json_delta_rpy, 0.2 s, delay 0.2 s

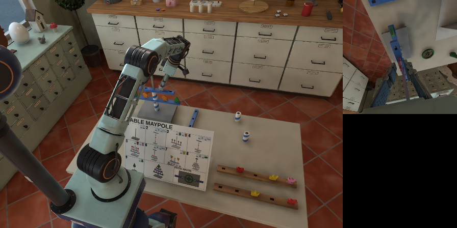R 646 2 233, 0 41 -91, -100 0 0, 26. Base. Camera -293 -397 1065, 64 25 -72, 29 -95 -8

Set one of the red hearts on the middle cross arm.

{"arm": {"position": {"x": -0.4, "y": -2.4, "z": 6.5}}}
